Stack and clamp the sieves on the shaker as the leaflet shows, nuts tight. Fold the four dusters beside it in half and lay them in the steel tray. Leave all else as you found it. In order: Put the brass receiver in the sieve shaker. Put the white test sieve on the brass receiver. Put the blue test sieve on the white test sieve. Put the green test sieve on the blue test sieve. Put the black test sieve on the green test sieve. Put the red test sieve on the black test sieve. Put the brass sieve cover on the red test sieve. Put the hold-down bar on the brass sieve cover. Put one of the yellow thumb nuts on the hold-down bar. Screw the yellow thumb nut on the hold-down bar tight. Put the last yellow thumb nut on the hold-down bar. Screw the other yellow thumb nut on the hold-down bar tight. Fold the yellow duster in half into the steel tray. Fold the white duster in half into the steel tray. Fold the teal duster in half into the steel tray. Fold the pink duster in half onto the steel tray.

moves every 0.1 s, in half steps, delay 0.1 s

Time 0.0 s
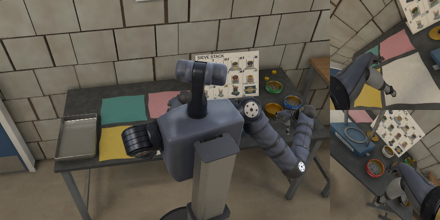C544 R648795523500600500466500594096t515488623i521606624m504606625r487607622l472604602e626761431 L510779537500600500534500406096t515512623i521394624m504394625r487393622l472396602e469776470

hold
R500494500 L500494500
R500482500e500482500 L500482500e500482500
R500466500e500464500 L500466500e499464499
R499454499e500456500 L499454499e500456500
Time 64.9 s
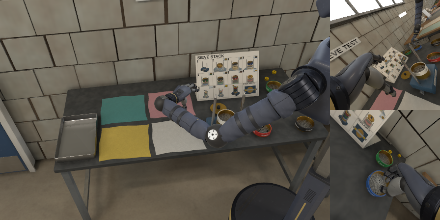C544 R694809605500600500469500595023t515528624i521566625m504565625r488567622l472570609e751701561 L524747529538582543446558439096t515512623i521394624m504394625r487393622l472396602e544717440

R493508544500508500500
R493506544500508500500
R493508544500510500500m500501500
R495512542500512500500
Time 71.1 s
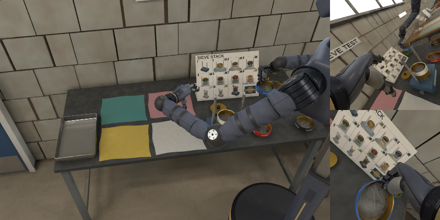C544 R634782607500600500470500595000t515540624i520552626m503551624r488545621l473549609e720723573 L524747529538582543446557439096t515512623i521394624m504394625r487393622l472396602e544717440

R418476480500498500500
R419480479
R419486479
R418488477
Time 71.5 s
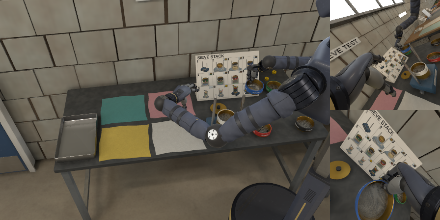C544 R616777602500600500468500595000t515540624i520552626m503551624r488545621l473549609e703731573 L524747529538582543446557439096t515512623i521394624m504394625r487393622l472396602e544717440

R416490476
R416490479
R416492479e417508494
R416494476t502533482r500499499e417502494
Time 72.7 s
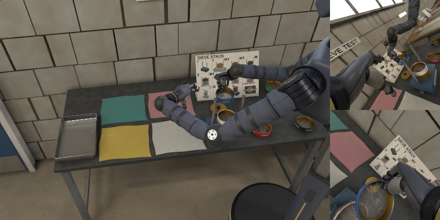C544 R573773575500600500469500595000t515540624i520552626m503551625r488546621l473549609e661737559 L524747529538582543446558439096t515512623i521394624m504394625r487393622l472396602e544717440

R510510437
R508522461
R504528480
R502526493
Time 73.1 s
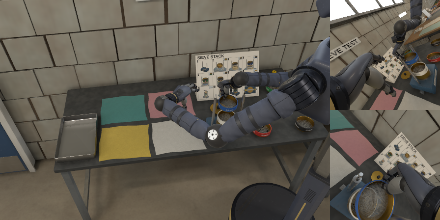C544 R575777564500600500469500595000t515540624i520552626m503551625r488546621l473549609e662739554 L524747529538582543446558439096t515512623i521394624m504394625r487393622l472396602e544717440

R500518497
R501510499t503533483i498476488r500499500
hold
hold
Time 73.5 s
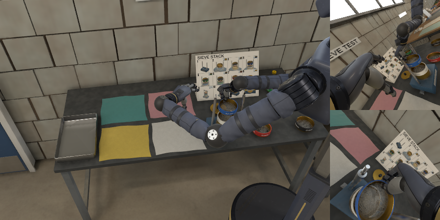C544 R575780563500600500469500595000t515540624i521552626m503551625r488546621l473549609e663740554 L524747529538582543446558439096t515512623i521394624m504394625r487393622l472396602e544717440

hold
R501510501496500498500
R503522503492500500500
R503530503490500501500
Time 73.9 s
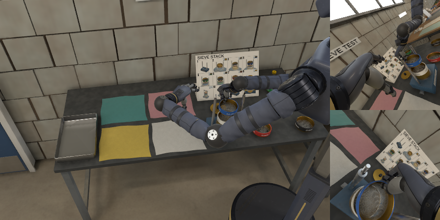C544 R575782563500600498468502595000t515539624i521551626m503551625r487546622l473549609e663740553 L524747529538582543446558439096t515512623i521394624m504394625r487393622l472396602e544717440

R503534503490500501500
R501532501
R501528501497500500500
R500520500
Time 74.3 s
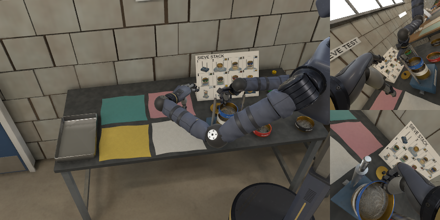C544 R575789564500600493468507595000t515539624i521551626m503551625r487546622l473549609e664741552 L524747529538582543446558439096t515512623i521394624m504394625r487393622l472396602e544717440

R501514499
R501508499
R500502500
hold
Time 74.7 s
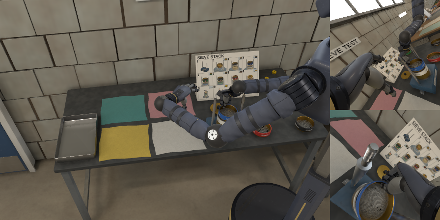C544 R575792563500600492468507595000t515539624i521551626m503551625r487546622l473549609e664741552 L524747529538582543446558439096t515512623i521394624m504394625r487393622l472396602e544717440

R500498500
hold
R500502500499500499500
R497504500497500497500
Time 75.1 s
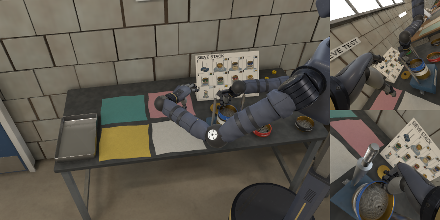C544 R575792563500600492468507595000t515539624i521551626m503551625r487546622l473549609e664741552 L524747529538582543446558439096t515512623i521394624m504394625r487393622l472396602e544717440

R496504498497500497500
R497504500497500497500
hold
hold
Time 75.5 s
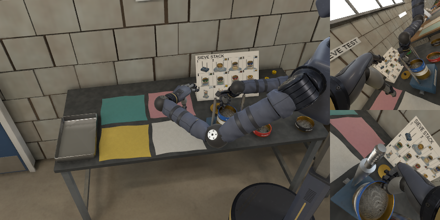C544 R575794563502600491469510595000t515539624i522551626m503551625r487546622l473549609e663741552 L524747529538582543446558439096t515512623i521394624m504394625r487393622l472396602e544717440

hold
R500502497
R499506499
R500508500
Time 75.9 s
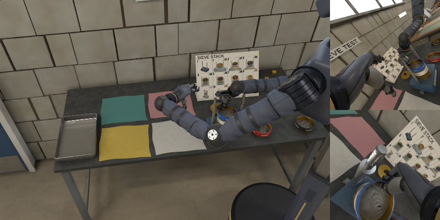C544 R574794563502600491469510594000t515539624i521551626m503551625r487546622l473549609e662741551 L524747529538582543446558439096t515512623i521394624m504394625r487393622l472396602e544717440

R500508500
hold
hold
R503504500e501498507
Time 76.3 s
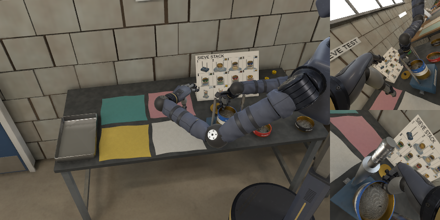C544 R574795563502600491469510594000t515539624i521551626m503551625r487546622l473549609e662741551 L524747529538582543446558439096t515512623i521394624m504394625r487393622l472396602e544717440

R501506501
Rm502493497r501498499
hold
hold
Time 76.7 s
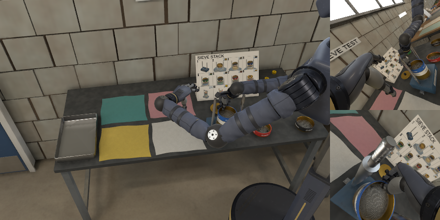C544 R574795563502600491468509594000t515539624i522551626m504552625r488546622l473549609e662740552 L524747529538582543446558439096t515512623i521394624m504394625r487393622l472396602e544717440

R501504499t501518493i498488495m500497498r500499499
R501502499t499500500i499500500m499500500r499500500
Rt500498500i500501500m499501500r500502500l500502500
Rt500497500i501503500m499502500r500503500l500503500
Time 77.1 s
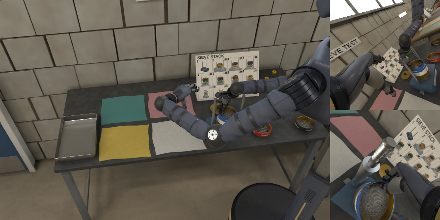C544 R574795563502600491469510594000t515537624i521553626m504553625r487547622l473549609e662740552 L524747529538582543446558439096t515512623i521394624m504394625r487393622l472396602e544717440

Rt500497500i501503500m499504500r500504500l500505500
Rt500493500i500511500m499509500r500510500l500512500
Rt500490500i500514499m500513500r500514500l500517500
Rt500492500i500511499l500514500
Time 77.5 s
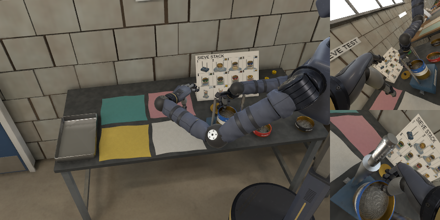C544 R574796563502600490469510594015t515531624i521562626m503561625r487556621l473561609e662740552 L524747529538582543446558439096t515512623i521394624m504394625r487393622l472396602e544717440

Rr500509500
Rr500507500l500503500
hold
Rl500501500
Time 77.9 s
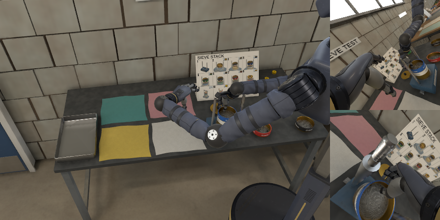C544 R574796563502600490469510594026t515526624i521567625m504567625r487567622l473569609e662740552 L524747529538582543446558439096t515512623i521394624m504394625r487393622l472396602e544717440

hold
hold
R500482500
R500464500
R501448501
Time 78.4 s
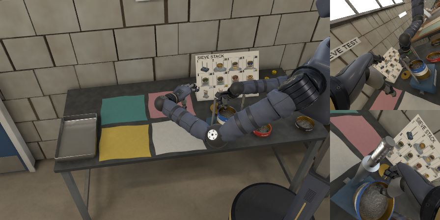C544 R574793563502600490469510594026t515526624i521567625m504567625r487568622l473570609e662740552 L524747529538582543446558439096t515512623i521394624m504394625r487393622l472396602e544717440

R501434504
R498424515
R494424535503500500500e488482532
R492450563507500502500
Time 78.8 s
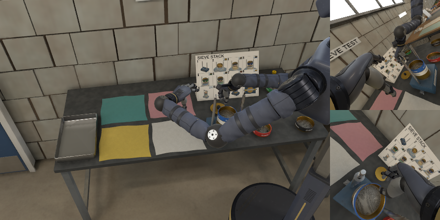C544 R574778566502600491469509595026t515526624i521567625m504567625r487568622l473570609e661738557 L524747529538582543446558439096t515512623i521394624m504394625r487393622l472396602e544717440

R491478586510502502500
R508496592510502502500
R531502585510502502500
R560504570507502502500
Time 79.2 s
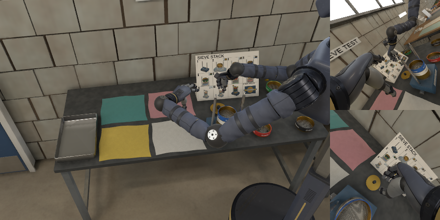C544 R574774584501600498470502595026t515526624i521567625m504567625r487568622l473570609e664735565 L524747529538582543446558439096t515512623i521394624m504394625r487393622l472396602e544717440

R582506550e581500530
R593506538501502501500e591498526
R595506533500504500500e591496520
R595508533e591492518
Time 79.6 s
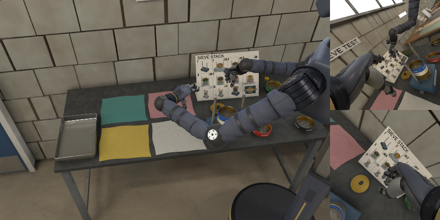C544 R592775595500600500471500596026t515526624i521567625m504567625r487568622l473570609e683735570 L524747529538582543446558439096t515512623i521394624m504394625r487393622l472396602e544717440

R592508533e593486513
R592508533500502500500e591478512
R593508535
R593512538500502500500
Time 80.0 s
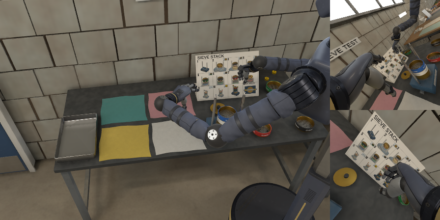C544 R613776603500600500473500596026t515526624i521567625m504567625r487568622l473570609e704730573 L524747529538582543446558439096t515512623i521394624m504394625r487393622l472396602e544717440

R591516539
R589520539500504500500
R587522540
R586524541499504499500e563452508
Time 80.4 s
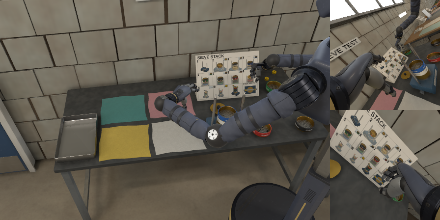C544 R631780610499600500474500597026t515526624i521567625m504567625r487568622l473570609e718724574 L524747529538582543446558439096t515512623i521394624m504394625r487393622l472396602e544717440

R587528543499506499500e555452507
R585528544e551454503
R584528543500504500500e545456502
R585528544501506501500e537458502
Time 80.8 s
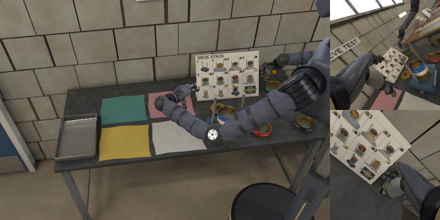C544 R652786621500600499477501597026t515526624i521567625m504567625r487568622l473570609e733711575 L524747529538582543446558439096t515512623i521394624m504394625r487393622l472396602e544717440

R584530546503506500500e531462502
R578534551501504499500e518474502
R568538557500506500500
R549542569500506500500
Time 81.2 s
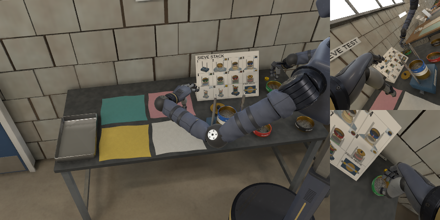C544 R670794632500600500481500598026t515526624i521567625m504567625r487568622l473570609e737705576 L524747529538582543446558439096t515512623i521394624m504394625r487393622l472396602e544717440

R528550577500506500500
R509556578500506500500
R496562571501506499500
R492564548
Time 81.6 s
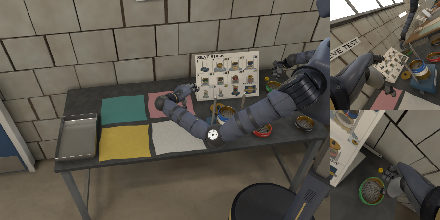C544 R675805649499600499486501599026t515526624i521567625m504567625r487568622l473570609e726715578 L524747529538582543446557439096t515512623i521394624m504394625r487393622l472396602e544717440

R493564525
R497556508
R497546500
R499536499
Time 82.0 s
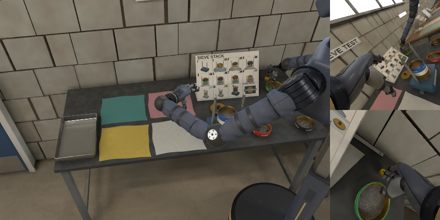C544 R674817654500600500487500599026t515526624i521567625m504567625r487568622l473570609e716721577 L524747529538582543446557439096t515512623i521394624m504394625r487393622l472396602e544717440

R499524499
hold
R500502500
R500500500
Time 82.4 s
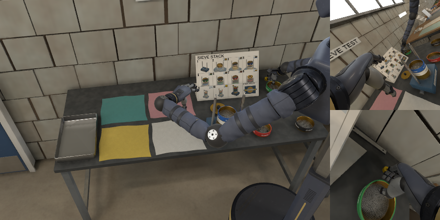C544 R674823654500600500487500599026t515526624i521567625m504567625r487568622l473570609e711725577 L524747529538582543446558439096t515512623i521394624m504394625r487393622l472396602e544717440

hold
Rt500505500i500497500m500496500r500496500l500496500
Ri500496500r500495500l500495500
Rt500505500m500495500r500495500l500495500
Rt500504500i500496500m500495500r500495500l500495500
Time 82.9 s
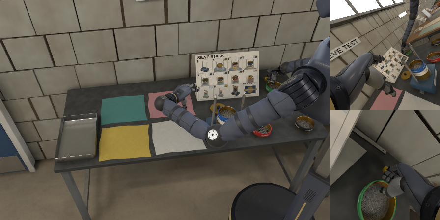C544 R674823654500600500487500599019t515530624i521564625m504564625r487564622l473566609e711725577 L524747529538582543446558439096t515512623i521394624m504394625r487393622l472396602e544717440

Rt500504500i500496500m500495500r500495500l500495500
Rt500504500m500495500r500495500l500495500
Rt500504500i500496500m500495500r500495500l500495500
Rt500505500i500496500m500495500r500495500l500495500
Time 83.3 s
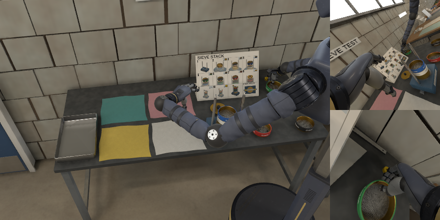C544 R674823654500600500487500599009t515535624i521560625m504558625r487558622l472560609e711725577 L524747529538582543446558439096t515512623i521394624m504394625r487393622l472396602e544717440

Rt500505500i500496500m500495500r500495500l500495500
Rt500505500i500496500m500495500r500495500l500495500
Rt500505500i500496500m500498500
Rt500500499i500496500m500500499
